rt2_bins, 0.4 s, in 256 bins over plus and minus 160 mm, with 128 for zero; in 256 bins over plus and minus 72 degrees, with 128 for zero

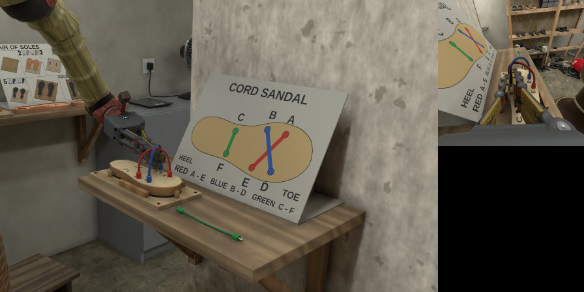R 630 144 79, -2 -95 -33, -100 3 -4, 4. Camera -31 -711 407, 69 67 -26, 71 -71 4

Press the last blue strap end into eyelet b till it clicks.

0 130 129 122 124 135 128 254
